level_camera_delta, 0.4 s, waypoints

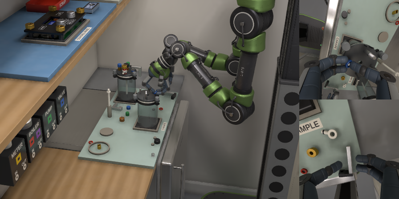R 82 1066 2027, 0 100 0, 40 0 92, 28, tips 0 -23 129, 12 22 130, -12 22 130. L 27 936 1727, -15 99 0, -99 -15 0, 3, tips 0 10 128, 12 -11 130, -12 -11 130. Base. Camera 1117, 0 49 87, 100 0 0

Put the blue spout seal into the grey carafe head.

R500500500t500500500i500500500m500500500 L500501501500500500502t500502500i500499500m500499500 B500500500
